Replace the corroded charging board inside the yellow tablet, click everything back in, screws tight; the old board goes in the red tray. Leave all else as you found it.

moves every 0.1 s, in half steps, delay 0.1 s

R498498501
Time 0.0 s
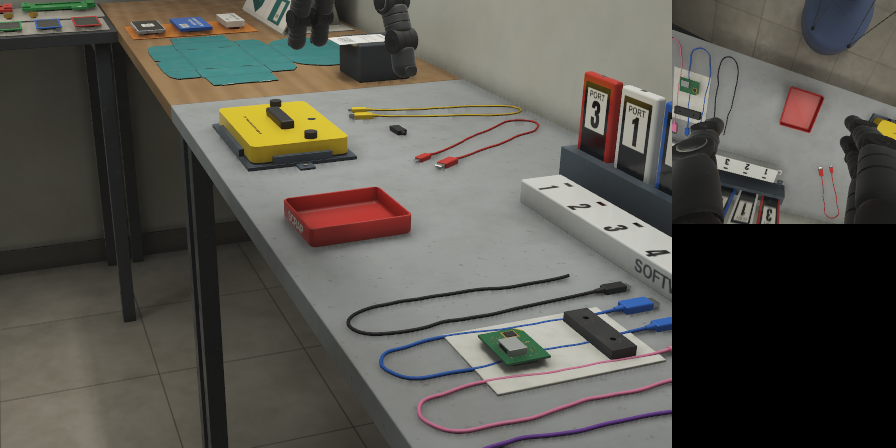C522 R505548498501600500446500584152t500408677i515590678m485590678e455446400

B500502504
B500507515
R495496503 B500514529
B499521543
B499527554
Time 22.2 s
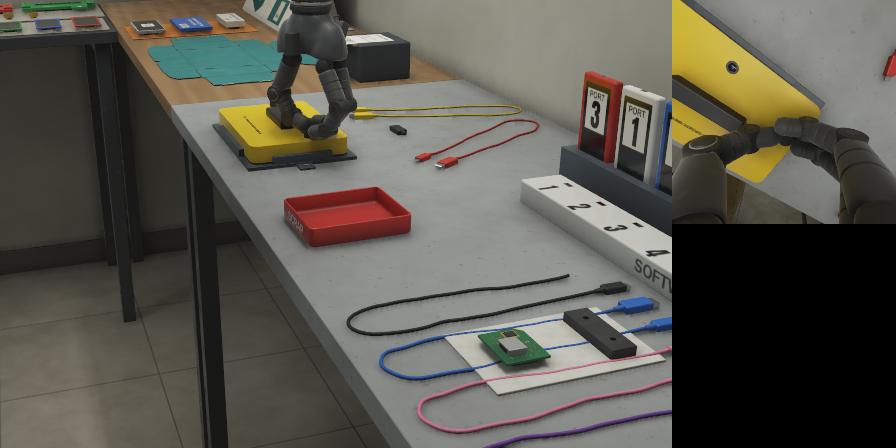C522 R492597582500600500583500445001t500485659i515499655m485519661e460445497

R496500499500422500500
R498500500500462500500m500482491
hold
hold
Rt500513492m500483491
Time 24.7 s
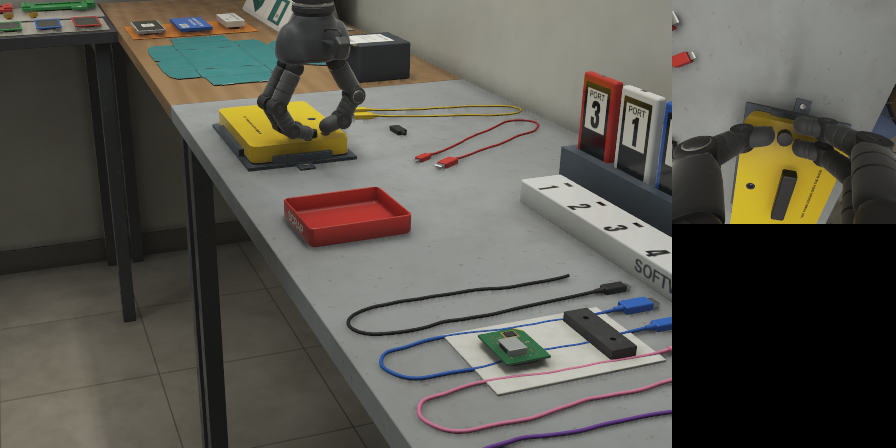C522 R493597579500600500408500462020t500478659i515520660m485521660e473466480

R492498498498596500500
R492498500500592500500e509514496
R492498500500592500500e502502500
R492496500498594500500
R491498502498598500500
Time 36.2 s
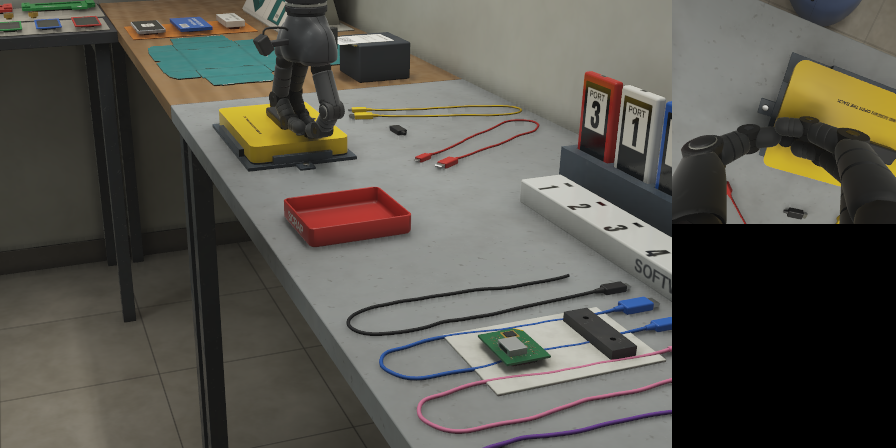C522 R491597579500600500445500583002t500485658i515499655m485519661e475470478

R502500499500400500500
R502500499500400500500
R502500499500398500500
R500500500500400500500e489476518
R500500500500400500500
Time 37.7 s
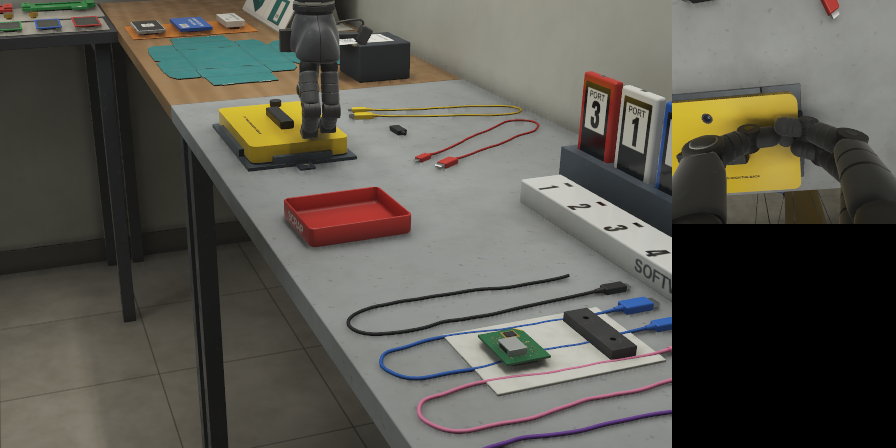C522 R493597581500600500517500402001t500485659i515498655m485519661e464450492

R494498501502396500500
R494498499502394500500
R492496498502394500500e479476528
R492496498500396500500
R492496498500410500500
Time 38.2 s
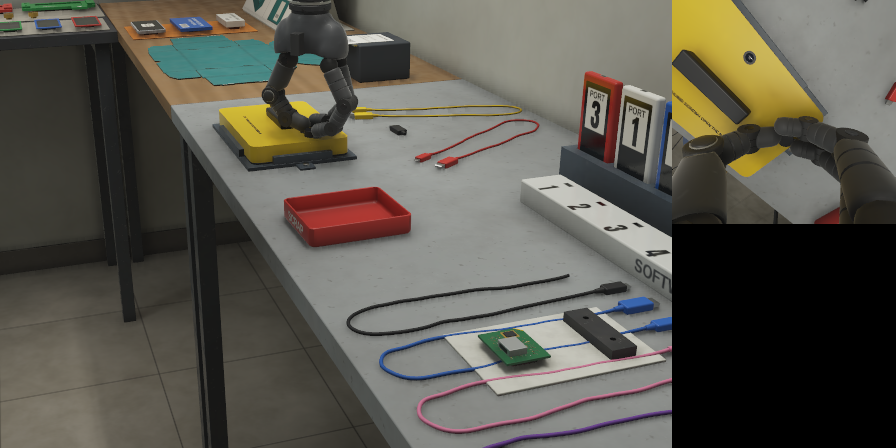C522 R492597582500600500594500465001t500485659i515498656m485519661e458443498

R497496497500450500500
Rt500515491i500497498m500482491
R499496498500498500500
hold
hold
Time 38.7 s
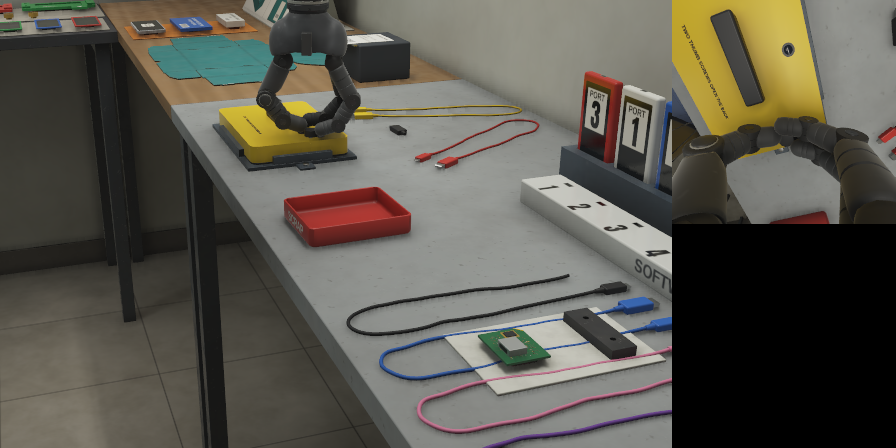C522 R491596582500600500600500496001t500486659i515499656m485519662e455440502

R500498498500500500500t500509495i500498499m500488495e512512493
R500498498500498500500t500501499i500499500m500498499e520520486
R499498498500496500500t500499500i500501500m500501500e523524483
R499498498500496500500t500497500i500503500m500503500e523524483
R498498500500496500500t500496500i500504500m500505500e522524485
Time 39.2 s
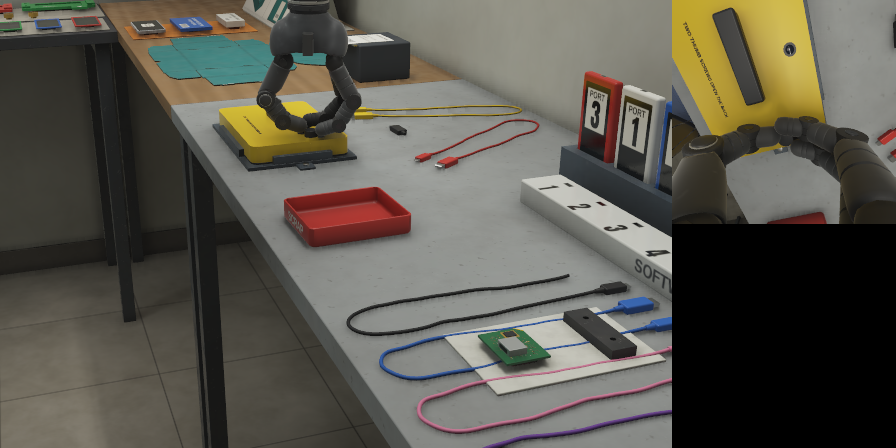C522 R491597582500600500600500499003t500484659i515499656m485519662e457442499

Rt500494500i500510501m500506500e522524485
R496496499500498500500t500492499i500518503m500506499e520524484
R496494499t500495499i500517503m500501499e518522484
R498488500500504498500t500498500i500512503m500497499e511516488
R498482500500510498500t500501500m500496499
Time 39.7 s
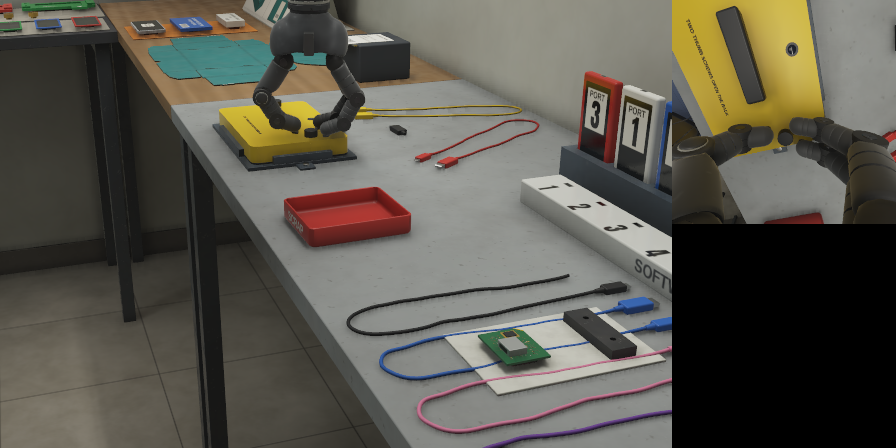C522 R491596582499600500600501501022t500476659i515515658m485526661e461447494

R498478500500508500500i500503501
R496480499
R498486500
hold
R498496500
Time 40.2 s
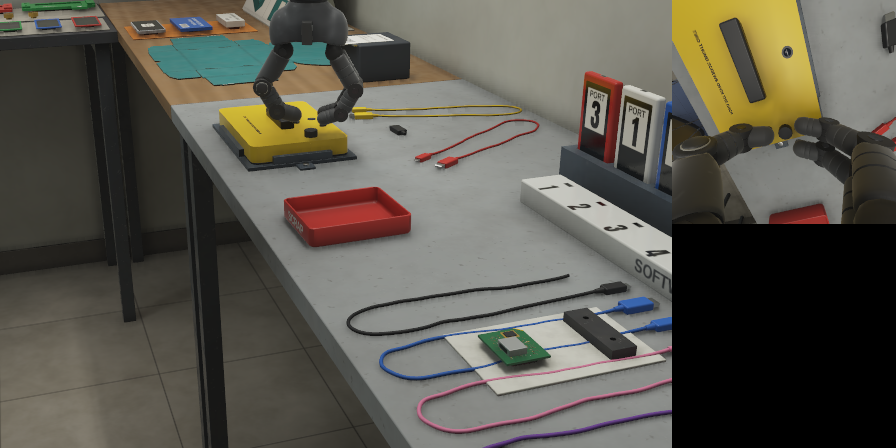C522 R492593582500600500600500496022t500477659i515521660m485522660e460447492

hold
R498494500500504500500
R498484501500516500500t500503499i500498499m500498499
R495474505500532500500t500502500i500499500m500498500e517522479
R493476513499554498500t500504498i500497499m500497499e533540475
R491486519498574500500t500507497i500494498m500494498
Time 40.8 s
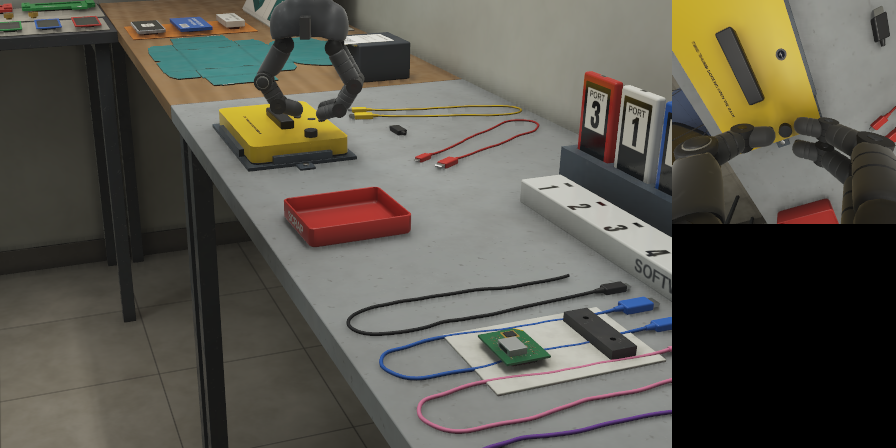C522 R492591582500600500599500489020t500478658i515521660m485521660e461448490

R491494522498584500500t500499501i500500501m500500501
R488496526498588500500t500497502i500502501m500501501
R485496527500592498500
R487498528500594498500
R488498526500596500500
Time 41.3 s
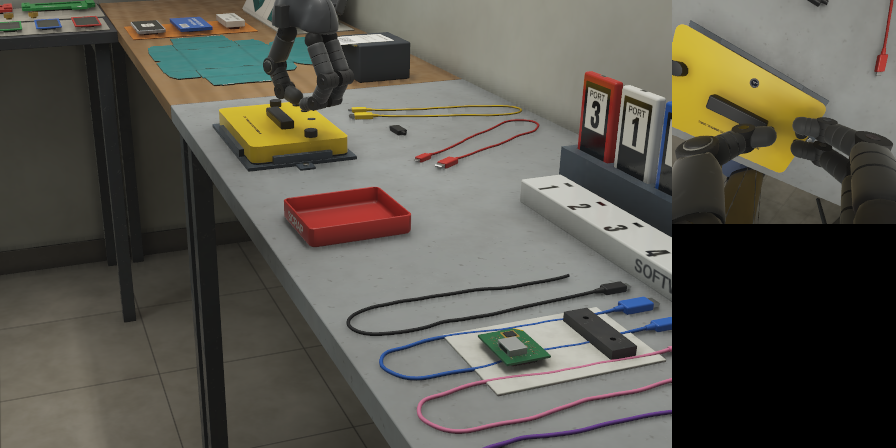C522 R490588588500600500569500428017t500480658i515519660m485519660e467454491

R487498528500594500500
R487496528500594500500
R489496528500594500500
R490496526500590500500
R488498524500588498500e511508523
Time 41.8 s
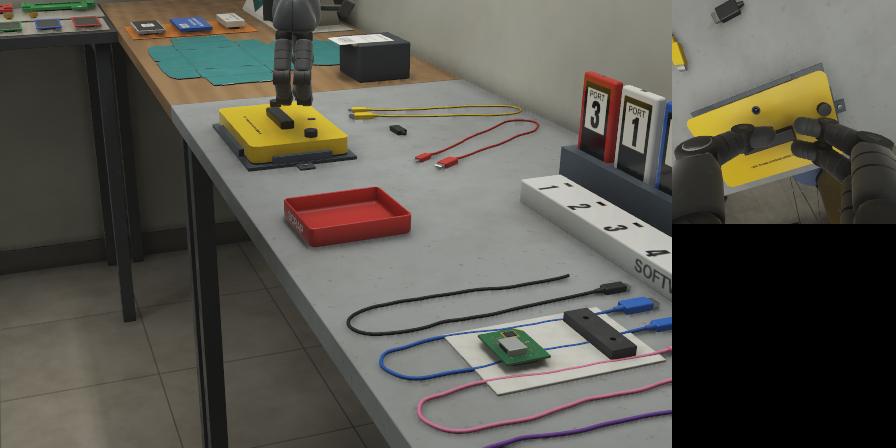C522 R487588595500600500490500400019t500479659i515520660m485520660e472459495

R488498526500588498500e506502526
R487496528500592500500
R488498526500592500500
R488496526500594500500
R488496526500594500500
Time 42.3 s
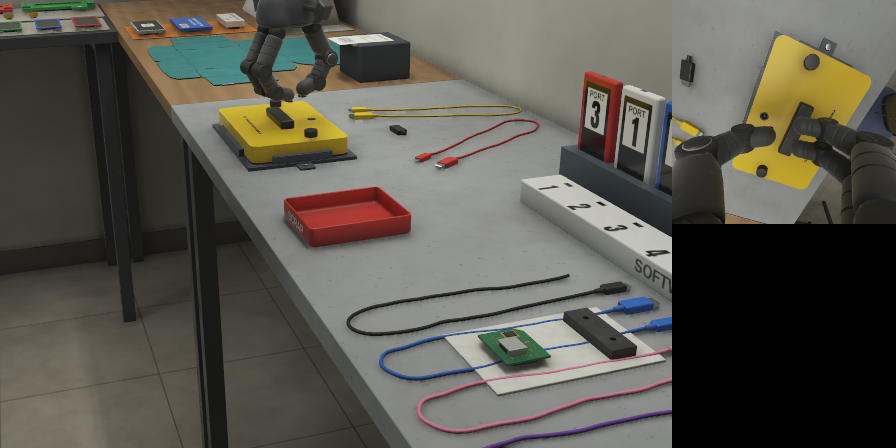C522 R484588602500600500421500439019t500479659i515520660m485520660e474461501

R487496528500594500500
R487498528500592500500
R487498528500594500500
R488498526498596500500
R487496528498598500500
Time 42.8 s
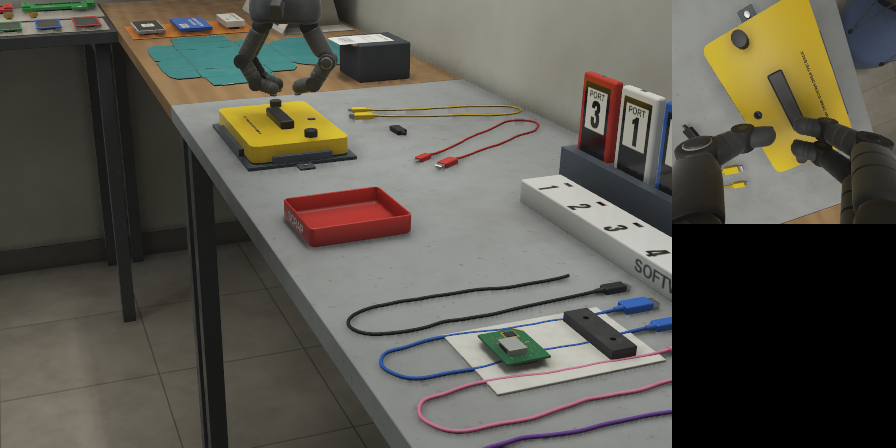C522 R482589611500600500404500528019t500479659i515520660m485520660e477464507

R487496530500598498500
R487496530500598498500
R488496526500596500500e515524522
R488498526500598500500
R489498528500598498500
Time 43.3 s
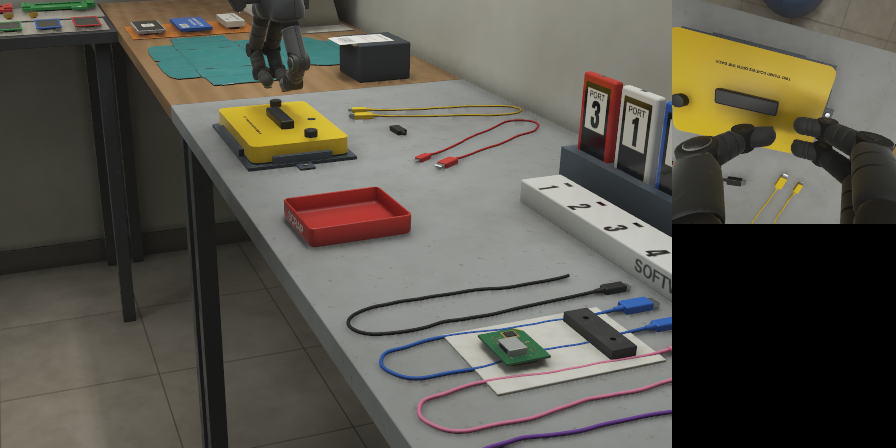C522 R479588618500600500453500588019t500479659i515520660m485520660e479467514

R487498530500598498500
R487500528500598500500
R489512518500598500500
R493520511500592500500
R495522505500562498500
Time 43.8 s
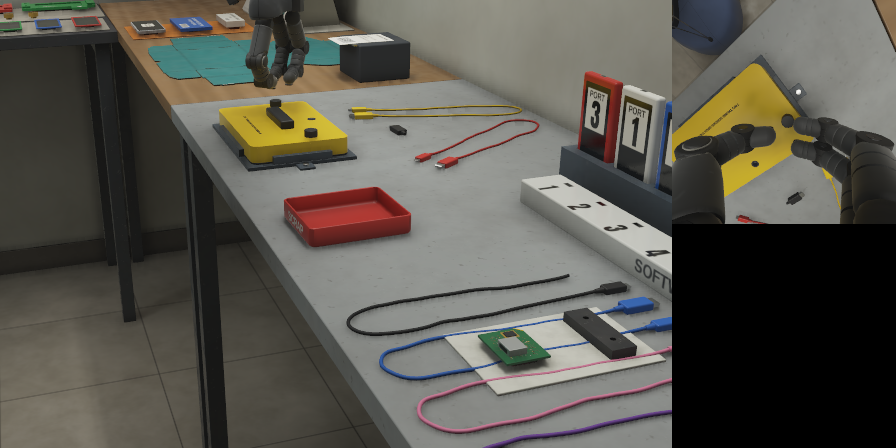C522 R476590625500600499547501588019t500479659i515520660m485520660e481470521

R498516501502526499500
R496508499
hold
R498496500500500500500
R498496500
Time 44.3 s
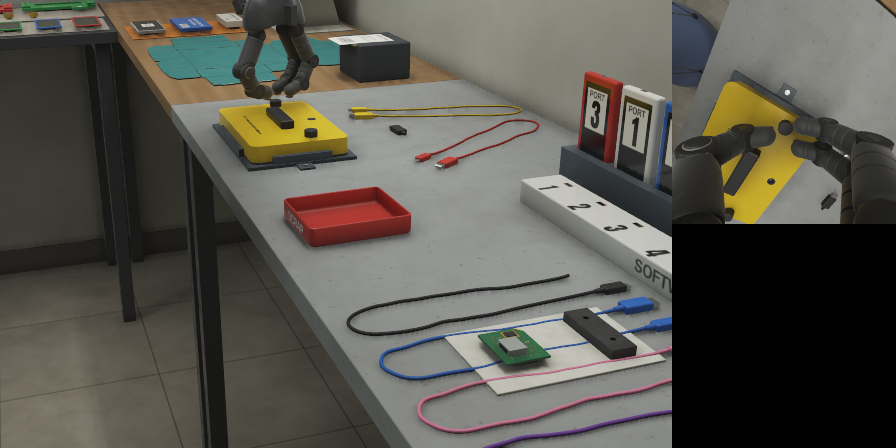C522 R476594626500600500569500572019t500479659i515520660m485520660e483473522

hold
hold
hold
R496508499t500506500i500495500m500495500e509516504
R494518501
R494520499i500495500m500495500
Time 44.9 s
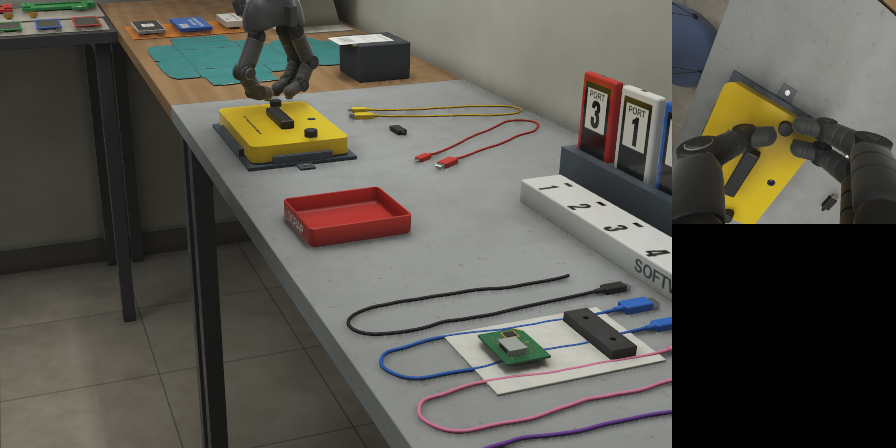C522 R476595626500600500570500572014t500482659i515518660m485517660e483474522

R496510499500498500500t500504500i500495500m500495500
Rt500498500i500495500m500495500
R498500500500496500500i500499500m500499500
R498502500500492500500t500501499i500498498m500498498
R496500499500486500500t500503499m500498499
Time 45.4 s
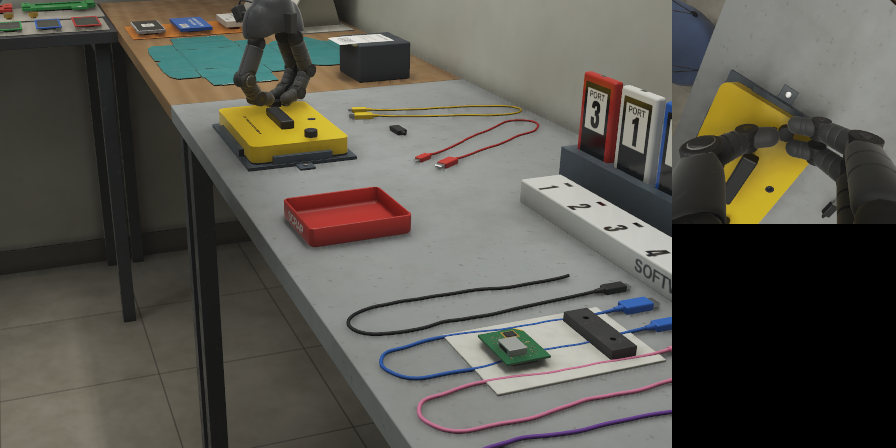C522 R476597626500600500568500573008t500483658i515513660m485513660e484475523

R497500497500474500500i500498499
R497500497500458500500
R499500498500434500500e486478507
R499500498500412500500
R499500498500402500500
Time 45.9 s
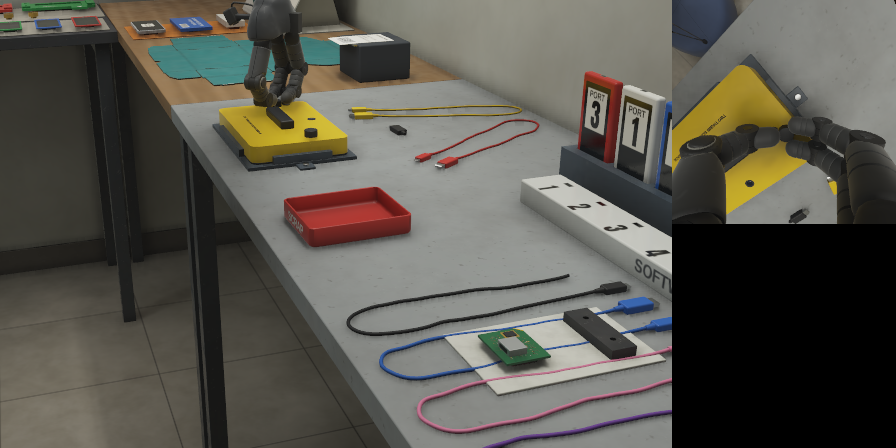C522 R476597626500600500535500594007t500484658i515514660m485513660e482472523

R498500500500398500500
R498500500500398502500
R498500500500398502500
R498500500502400500500
R498500500502398500500
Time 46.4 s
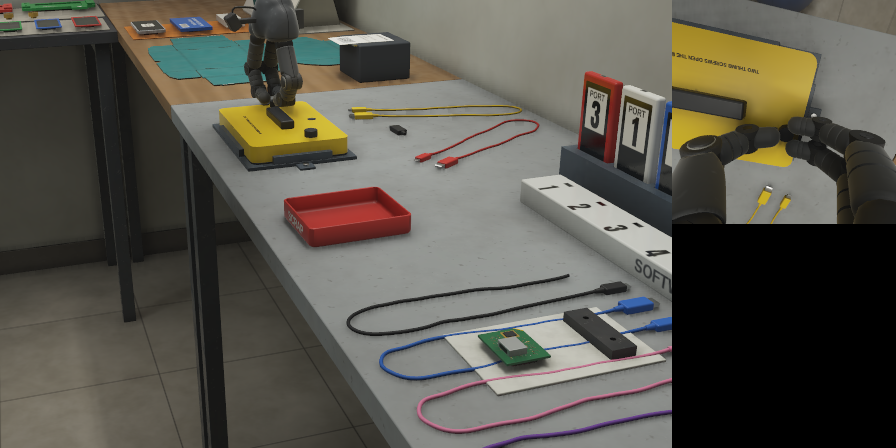C522 R477597626500600500448500585007t500484658i515514660m485513660e478466526

R498500500500398500500
R498500500500398500500
R498500500500398500500
R498500501500398500500
R498500501500398500500
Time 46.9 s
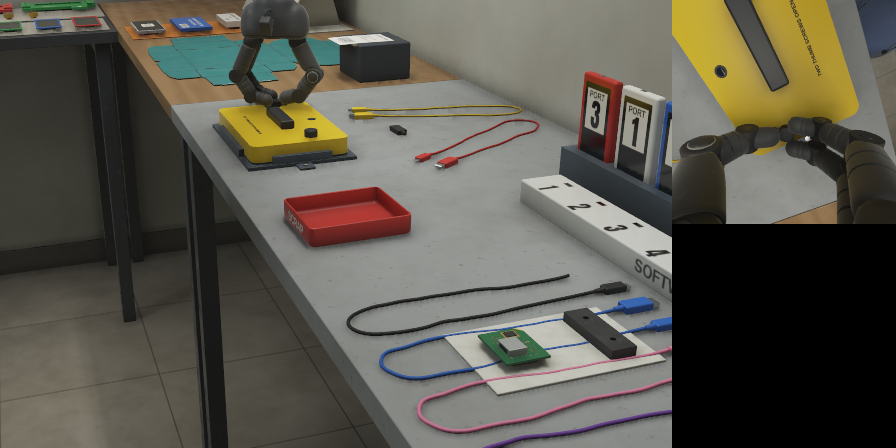C522 R477597627500600500401500511007t500484658i515514660m485513660e473459528

R496500501502398500500
R496500499502396500500
R496500499500394500500
R496500499500392500500
R496500499500394500500
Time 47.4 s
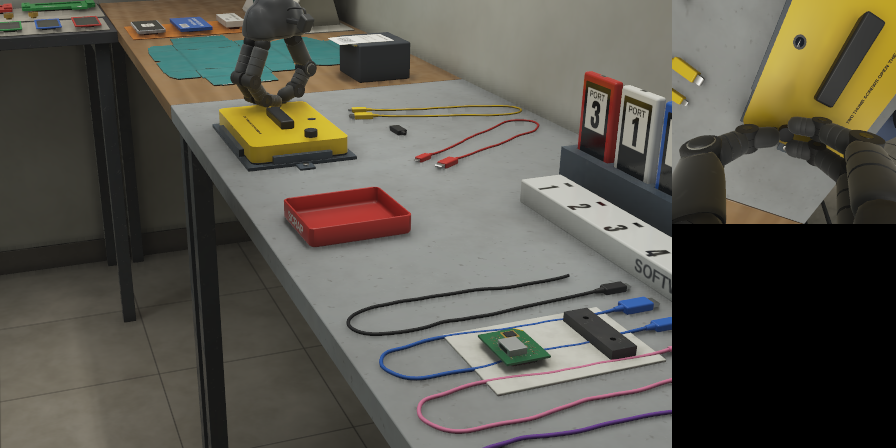C522 R477597627500600500424500434007t500484657i515514660m485513660e467452532

R496500499500394500500
R496500499500394500500
R494500499502394500500
R494500499502398500500e484486517
R495500497500398500500e493494511
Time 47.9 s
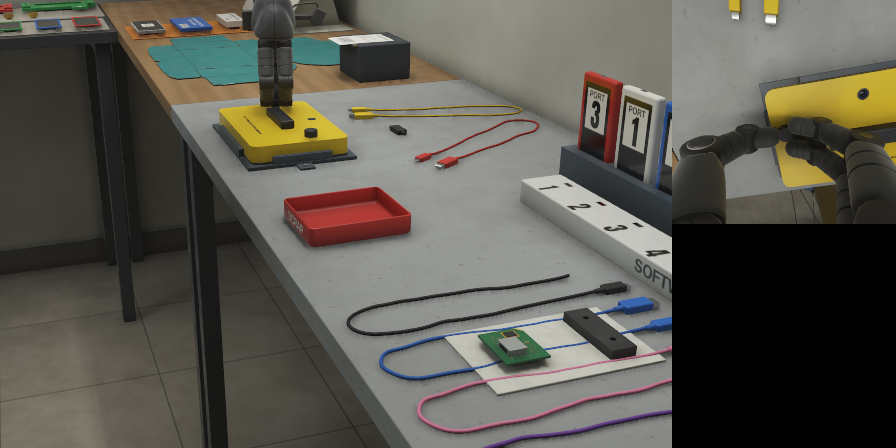C522 R476597627500600500519500402007t500484657i515514660m485513660e459445537

R497500497500398500500e501502506
R497500497500398502500e503504503
R497500497501398502500e506506501
R497500497502398500500e506506501
R497500497502400500500e506506501
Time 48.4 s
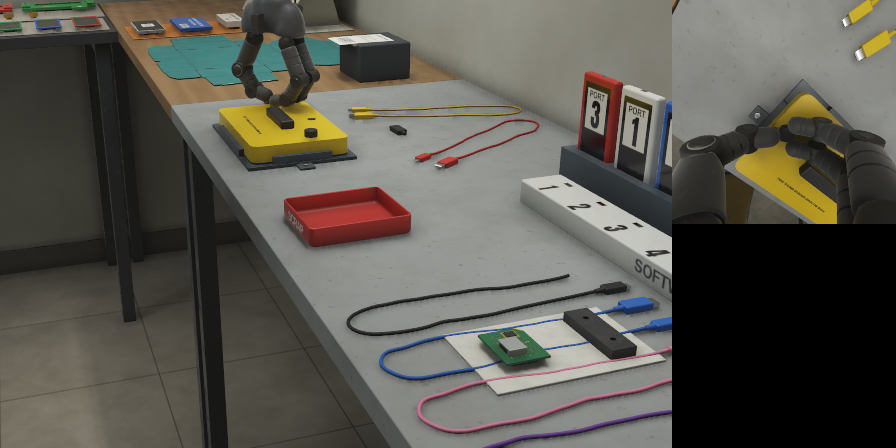C522 R476597627500600500589500454007t500484657i515514660m485513660e457444538

R497500497500398500500e505506503
R497500497500416500500e505506503
R497500497500454500500
R497500497500486500500
hold
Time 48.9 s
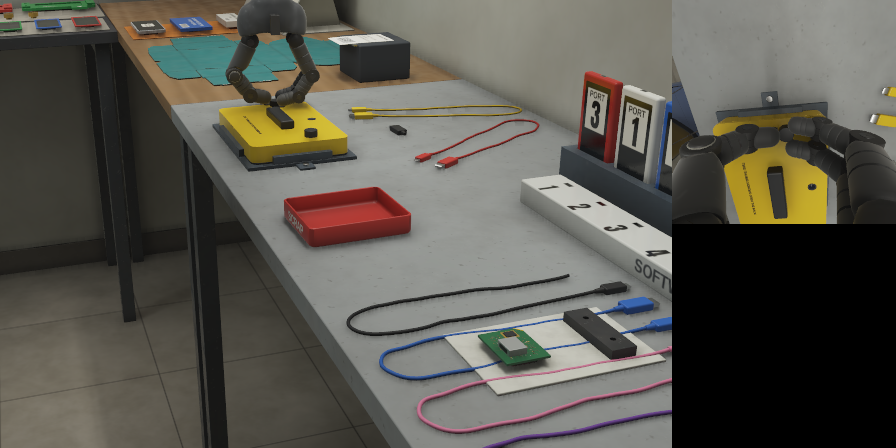C522 R476597626500600500598500517007t500484657i515514660m485513660e457443537

hold
R496496499500502500500t500501500i500498499m500499499e515514497
R496494499500508500500t500501500i500499500m500499500e528524486
R498494500500534500500t500498500i500501500m500501500e540536479
R498494500500562500500t500497500i500503500m500503500
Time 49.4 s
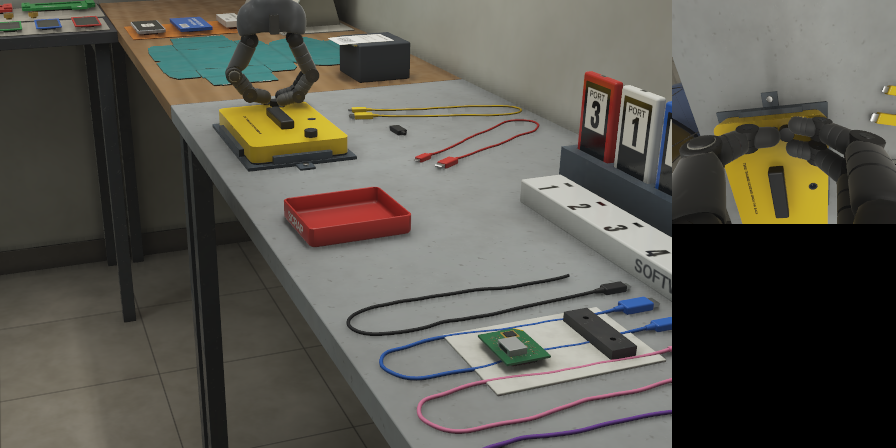C522 R475597627500600500599500513008t500484658i515514660m485514660e459445536

R498494500500578500500t500495500i500504500m500504500
R498496501500588500500i500505500m500506500
R497498503499596498500i500504500
R500498502498600500500
R500498502498602500500t500499501e531536489
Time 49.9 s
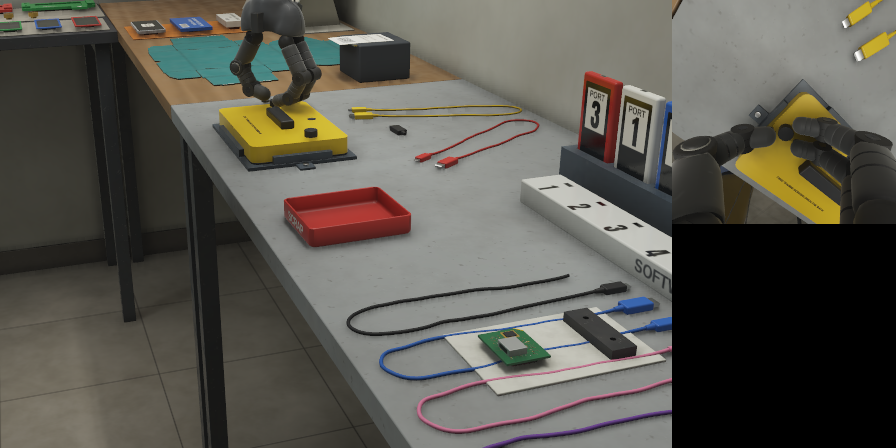C522 R476597627500600500580500440018t500479658i515520660m485520660e466452532

R502498500500604500500
R504498499500602498500
R502496499499602498500
R500496498499604498500
R501498496500602500500
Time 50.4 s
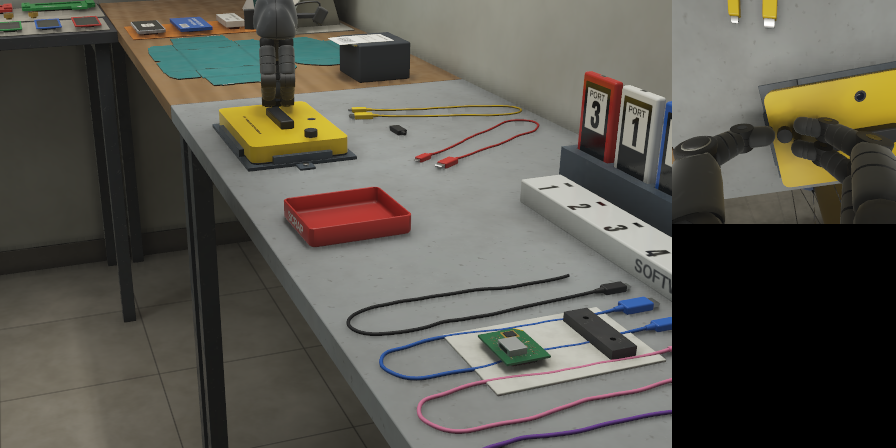C522 R477597627500600500499500400020t500478659i515520660m485520660e473459528

R501498494500602500500e528536484
R500498492498602500500
R498498493499602498500
R493498494500600498500
R493496494500594500500
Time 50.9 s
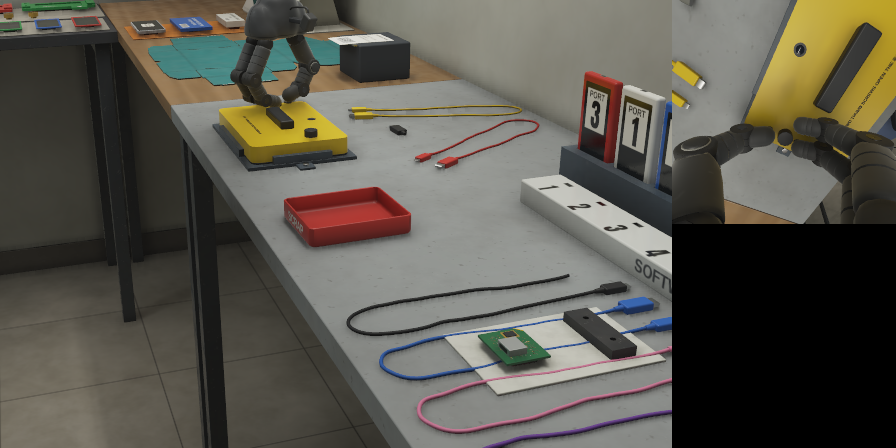C522 R477597626500600500419500441020t500478659i515520660m485520660e478466525

R493496494500592500500e509514496
R493498496498594500500
R492498498498598500500
R492498500500600500500
R492496500500600500500
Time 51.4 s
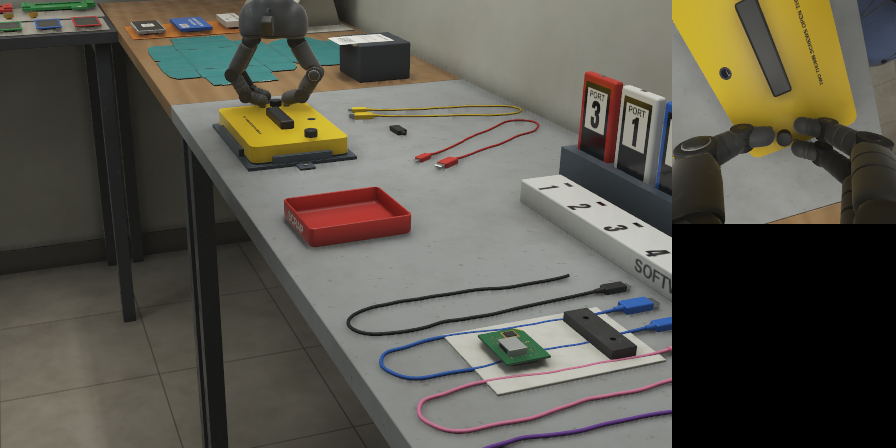C522 R476597625500600500403500523020t500478659i515520660m485520660e480469523

R492496500498598500500
R493498502499600498500
R493498504500598498500e516528500
R493496502500598500500
R495498503500598500500
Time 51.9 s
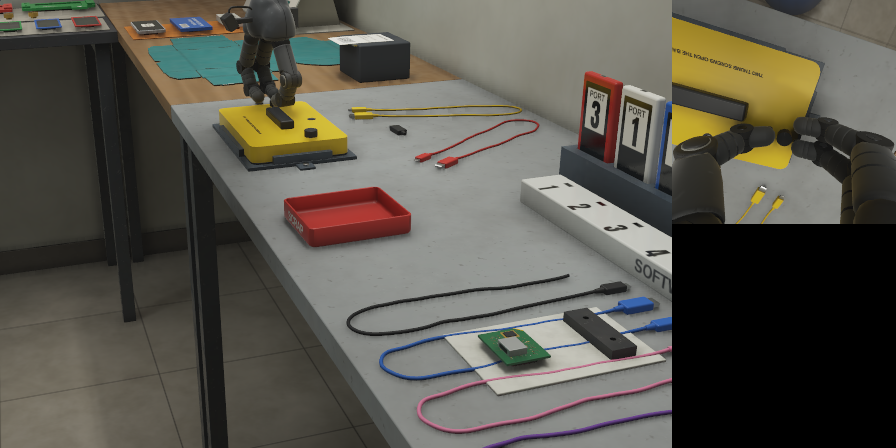C522 R475597625500600500449500586020t500478659i515520660m485520660e483474522

R493500502498598500500
R495500505500600500500
R497498505500598498500e515526499
R498496501500570498500
R498496501
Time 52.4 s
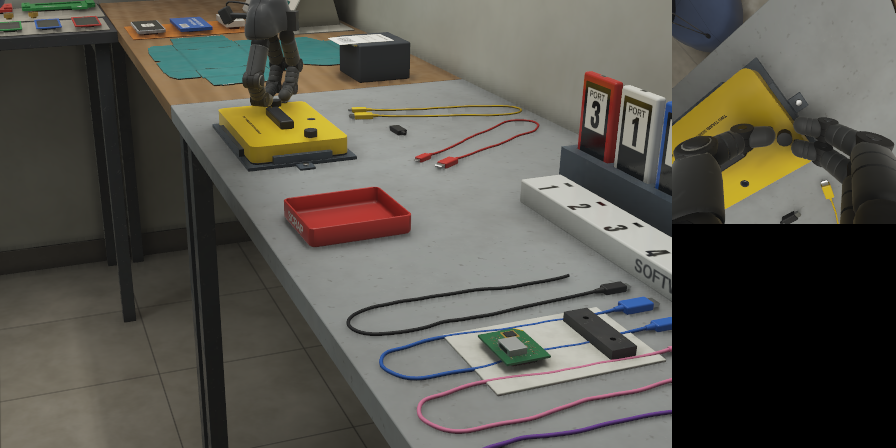C522 R474597627500600500542500591020t500478659i515520660m485520660e486478523

R498496501502506500500
hold
R498498500500500500500t500502500i500498500m500498500
Rt500506500i500495500m500495500
R496498499i500495500m500495500
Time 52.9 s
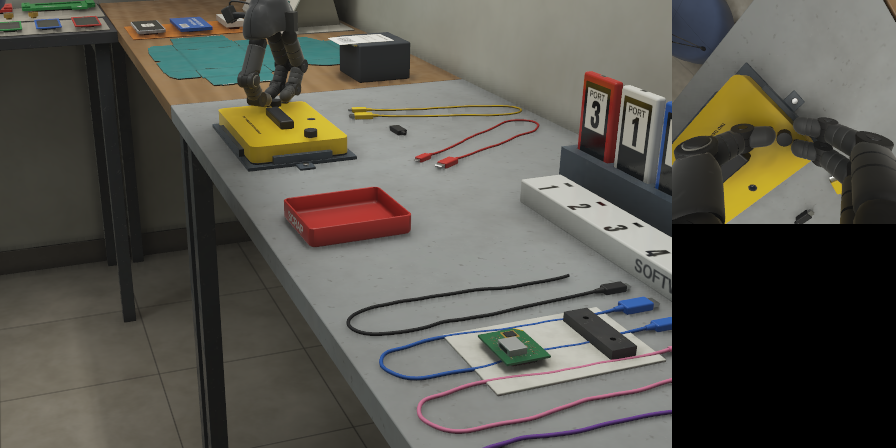C522 R474597627500600500548500588019t500478659i515520660m485520660e486479523

R497498497500498500500t500504500i500495500m500495500
Rt500498500i500495500m500500499
Ri500495500
R498500500500498500500i500495500m500499499
Ri500495500m500499500
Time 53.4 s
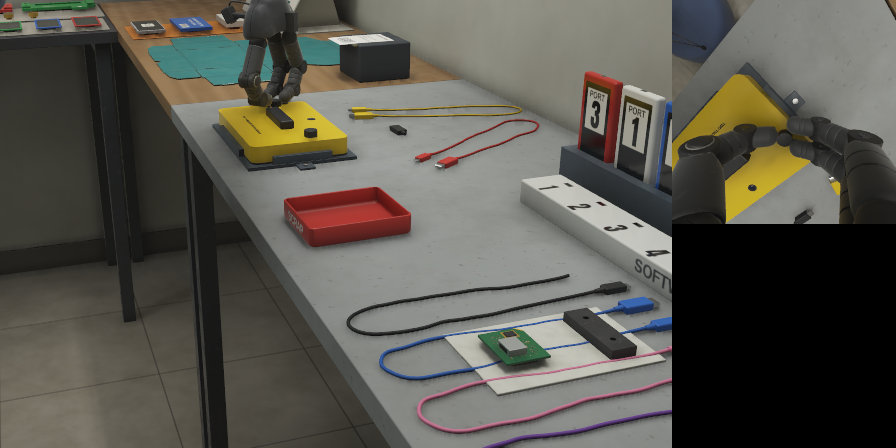C522 R474597627500600500547500588011t500481659i515512660m485518660e486479523

R496496499500496500500t500504498i500498499m500497499
R497496497500486500500t500509495i500496496m500494497
R497498497500474500500t500508496i500497497
R497498495500448500500t500506497
R497498495500422500500m500493497
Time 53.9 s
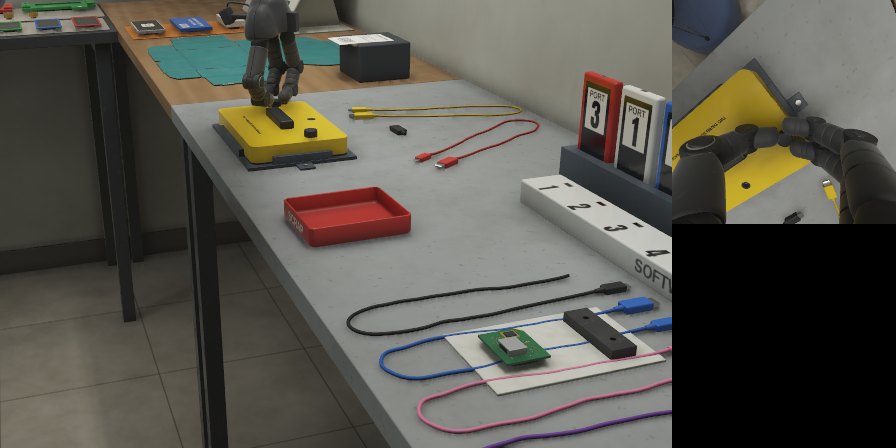C522 R474597627500600500538500593007t500483658i515506657m485518660e486479523

R498498493502404500500t500507496i500498499m500491496
R499498494502400500500t500509496i500497499m500490496e486476499
R499498494500400500500t500510495i500496498m500489495
R501498496500400500500t500511494i500496498m500487494
R501498496500400500500t500512493i500496498m500486493
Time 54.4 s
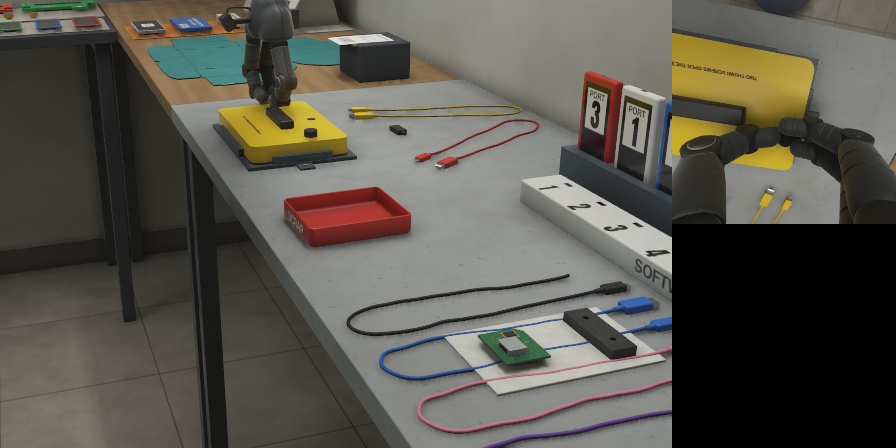C522 R475597625500600500458500591004t500484658i515503656m485518660e482472523

R503498497500400500500e493488502
R502498499500400500500t500514493i500497500m500484493
R502498499500400500500i500498500
R502498499500400500500
R502500500500400500500
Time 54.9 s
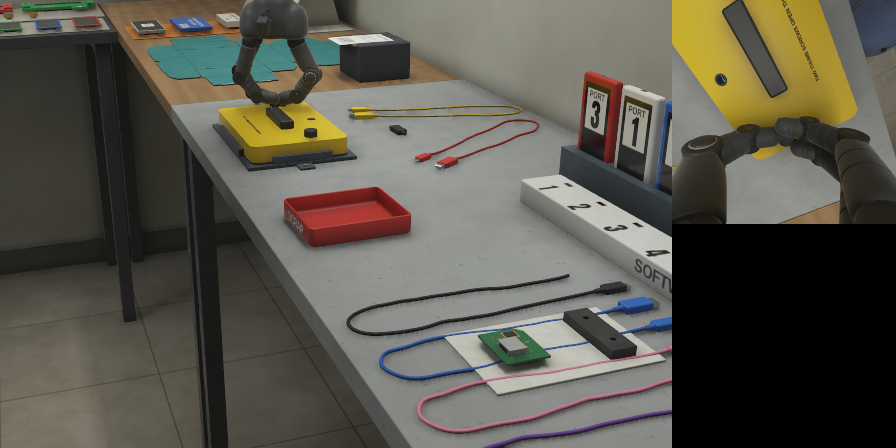C522 R477597625500600500401500514002t500485658i515499655m485519661e479467523

R500500500500400500500
R500500502500400500500e489486512
R500500502500400500500m500483491
R500500502500400500500
R500500502500400500500
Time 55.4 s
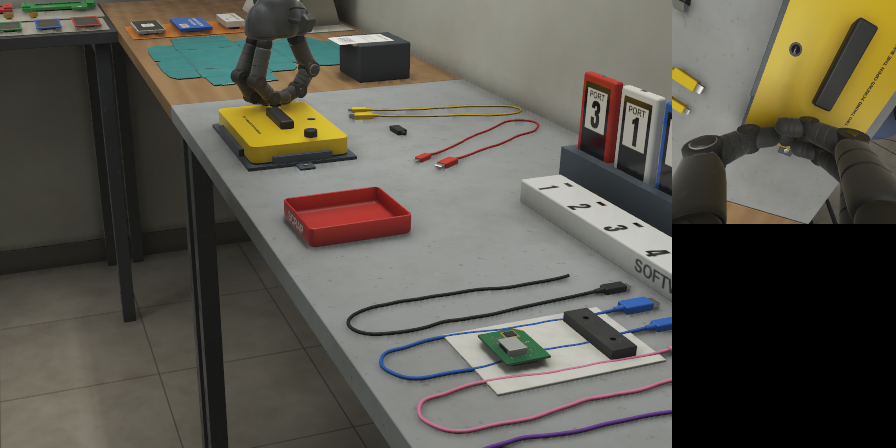C522 R478597626500600500428500431002t500485659i515499655m485519661e475461526

R497500503500398500500
R497500503502396500500
R497500503502396500500
R496500501500396500500
R495500503500394500500
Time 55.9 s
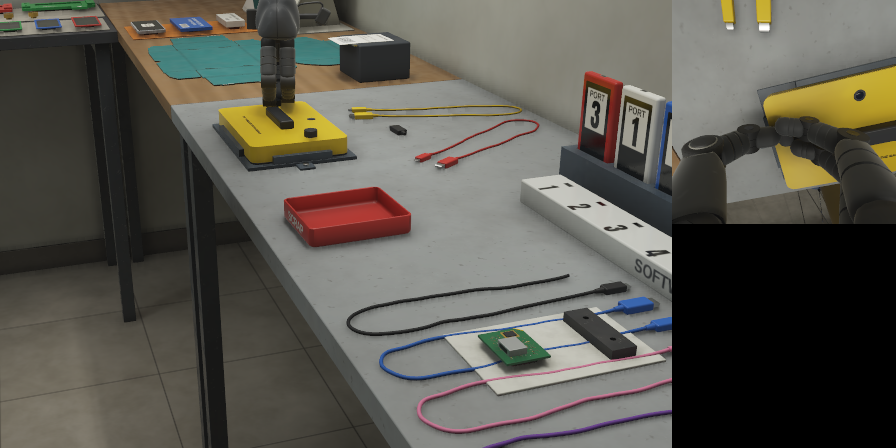C522 R478597627500600500512500401002t500485659i515499655m485519661e469454531

R494500501502394500500
R494500501502396500500e481484518
R494500499500396500500
R494500499500396500500
R494500499502398500500e481484520
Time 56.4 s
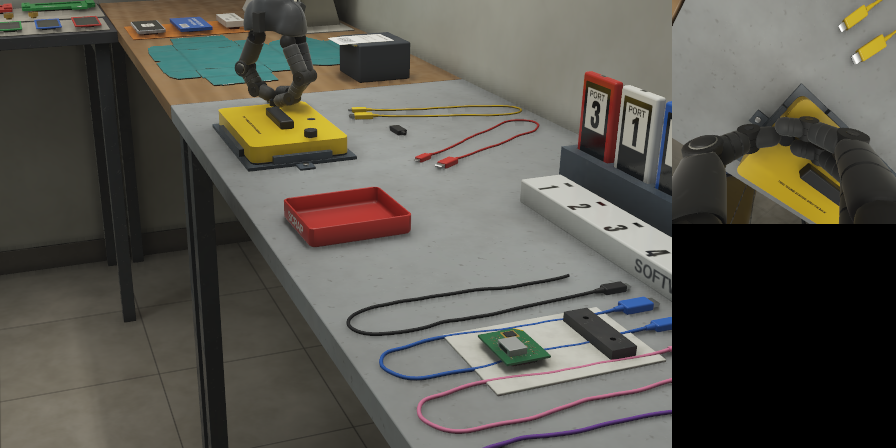C522 R476597628500600500588500452002t500485659i515499655m485519661e461447536

R494500499502398500500e493494511
R495500497500416500500e503504505
R497500497500454500500
R499500498500484500500
hold
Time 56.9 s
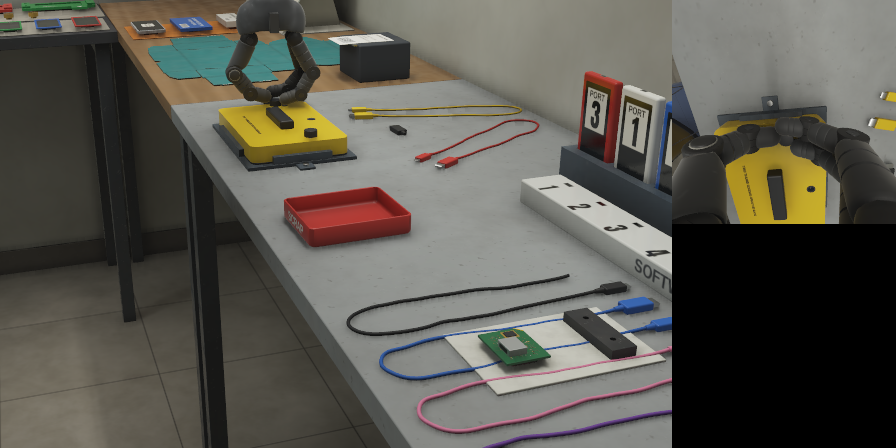C522 R475597628500600500598500518002t500485659i515499655m485519661e458444538

R500500500
Rt500508496m500489495
R500498500500504500500t500501499i500499500m500498499e517516496
R500496500500518500500t500499500i500501500m500501500e535530482
R502496500500546500500t500497500i500503500m500503500
R502496500500568500500t500496500i500505500m500505500e535534482
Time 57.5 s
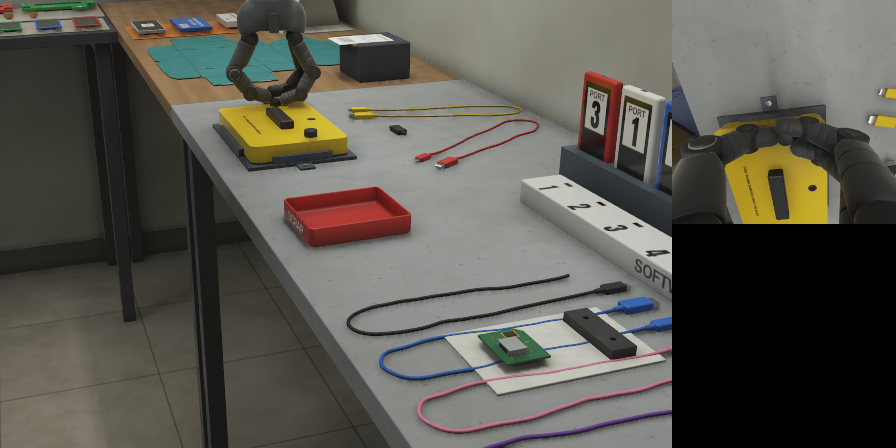C522 R476597628500600500599500510003t500484659i515500655m485519661e460446537

R502496500500582500500t500494500i500510502m500506500
R502496499500590500500t500494499i500516503m500504499
R502496499499598498500t500497499i500515503m500499499
R503498497499602498500i500510503m500496499
R501498496500604500500t500501501i500505502
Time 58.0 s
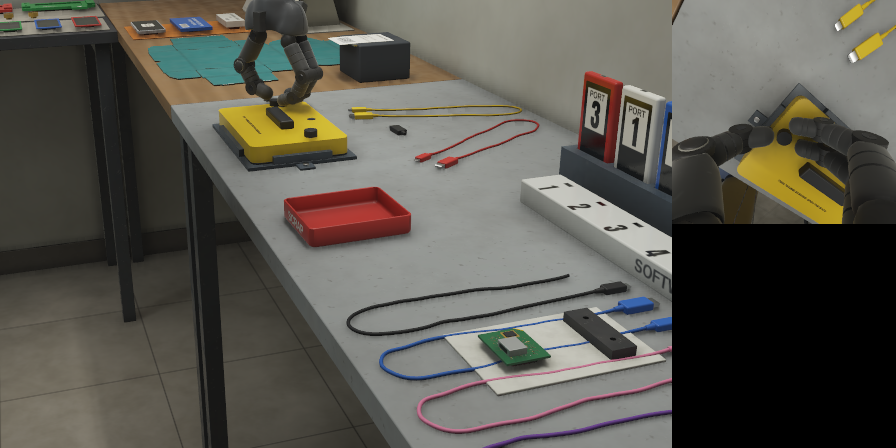C522 R477597628500600500582500443020t500477658i515515658m485524661e467453532

R501498494500604500500t500501500i500503501e533536483
R501498494498602500500t500501500
R499498494499602498500
R498498493499602498500
R498496493500604498500
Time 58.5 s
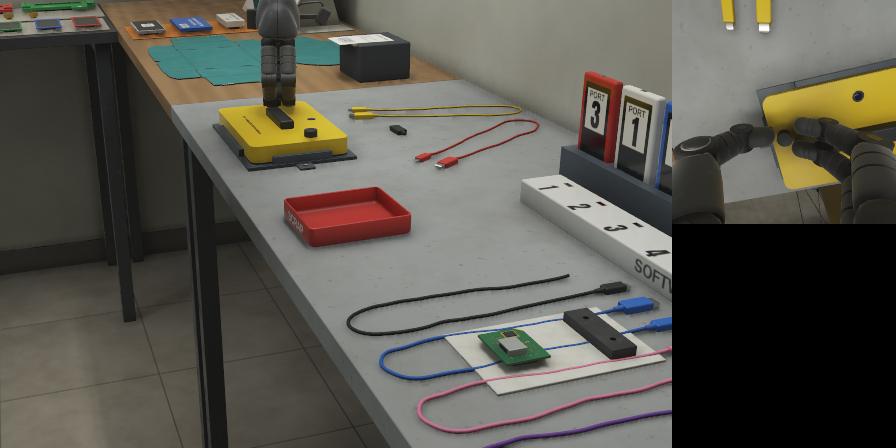C522 R478597627500600500494500400020t500478658i515520660m485521660e474460528

R498496493500602500500e524534485
R496500493500600500500i500501501
R495498495498598500500
R493496496498594500500
R491496496500590500500e509512498
